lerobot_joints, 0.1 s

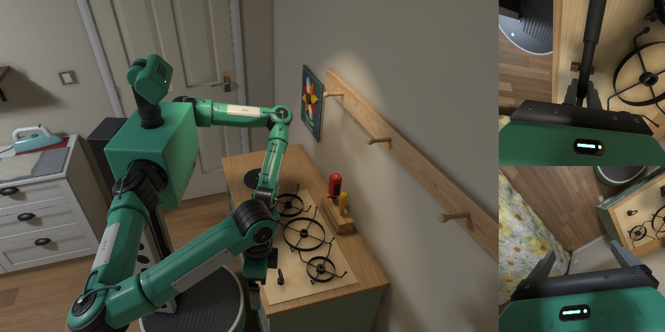R joints 106 78 -82 106 -80 112 -150, 477 -485 472, 0 -1 -100, 0 100 -1, 110. L joints 81 14 -114 107 73 -68 30, 428 -9 86, -1 0 -100, 93 37 -1, 18. Torso joints 749. Base. Camera 565 -951 1195, -15 77 -62, 99 15 -6
{"right_j1.pos": 106.5, "right_j2.pos": 78.1, "right_j3.pos": -82.0, "right_j4.pos": 106.2, "right_j5.pos": -80.0, "right_j6.pos": 112.1, "right_j7.pos": -149.9, "right_grip.pos": 100, "left_j1.pos": 80.9, "left_j2.pos": 14.5, "left_j3.pos": -113.9, "left_j4.pos": 107.4, "left_j5.pos": 73.0, "left_j6.pos": -68.4, "left_j7.pos": 29.8, "left_grip.pos": 16, "t1.pos": 749.2, "forward.pos": 0.0, "left.pos": 0.0, "turn_left.pos": 0.0}

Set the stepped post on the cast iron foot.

{"right_j1.pos": 106.5, "right_j2.pos": 78.3, "right_j3.pos": -82.0, "right_j4.pos": 106.3, "right_j5.pos": -80.0, "right_j6.pos": 112.1, "right_j7.pos": -150.0, "right_grip.pos": 100, "left_j1.pos": 81.1, "left_j2.pos": 14.9, "left_j3.pos": -113.9, "left_j4.pos": 107.3, "left_j5.pos": 73.2, "left_j6.pos": -68.4, "left_j7.pos": 29.1, "left_grip.pos": 14, "t1.pos": 749.3, "forward.pos": -2.4, "left.pos": -2.3, "turn_left.pos": 0.0}
